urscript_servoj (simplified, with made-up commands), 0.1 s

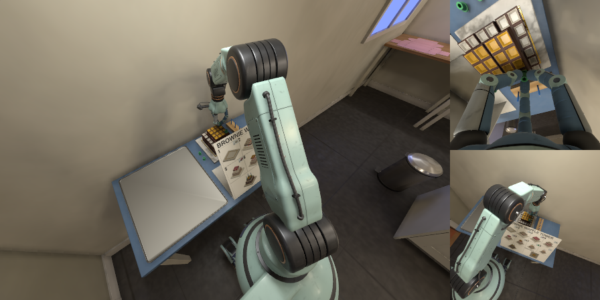R joints 17 37 80 3 56 36, 544 -173 132, 0 0 -100, 58 -81 0, 9, tips 0 -13 146, 10 6 146, -11 6 147. Torso joints 279. Base. Camera 32 166 700, 48 -36 -80, -60 -80 0
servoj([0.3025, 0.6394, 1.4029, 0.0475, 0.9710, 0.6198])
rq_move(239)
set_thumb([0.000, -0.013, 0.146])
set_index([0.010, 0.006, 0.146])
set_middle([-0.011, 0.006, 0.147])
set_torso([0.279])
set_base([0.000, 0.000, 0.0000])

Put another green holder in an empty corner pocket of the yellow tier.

servoj([0.3023, 0.6409, 1.4045, 0.0476, 0.9679, 0.6197])
rq_move(255)
set_thumb([0.000, -0.010, 0.144])
set_index([0.005, 0.004, 0.144])
set_middle([-0.006, 0.003, 0.144])
